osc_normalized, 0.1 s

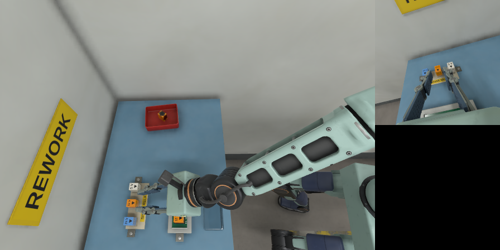R 716 137 91, 78 16 -60, 19 -98 -1, 34. Base. Camera 547 189 669, 15 -48 -87, -98 -20 -5

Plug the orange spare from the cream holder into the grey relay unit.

[0.019, 0.004, -0.026, 0.000, 0.000, 0.000, 0.51, 0.000, 0.000, 0.000]
